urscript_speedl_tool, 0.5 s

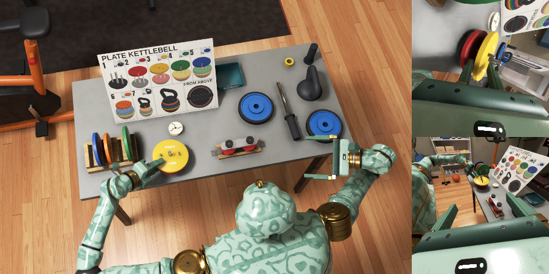R 322 1194 454, -95 29 15, 8 -24 97, 110. L -176 1386 497, 62 51 59, 37 -86 35, 32. Base. Camera 1462, 0 92 40, 100 0 0

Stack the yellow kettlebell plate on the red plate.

speedl(in_tool([0.000, 0.000, -0.001, 0.00, 0.00, 0.00]), a=5) # right
rq_move(0) # right
speedl(in_tool([0.000, -0.013, -0.054, 0.20, 0.00, -0.01]), a=5) # left
rq_move(183) # left
set_base([0.000, 0.000, 0.000])
